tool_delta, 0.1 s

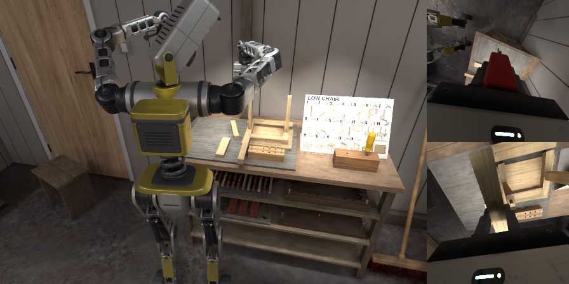R 144 542 1425, 0 100 1, 97 0 -24, 29. L -240 394 1374, 2 100 -1, 10 0 99, 42. Base. Camera 1620, -2 53 85, 100 4 0

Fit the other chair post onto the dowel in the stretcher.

R498509498500499501490 L500500499500500500490 B500500500
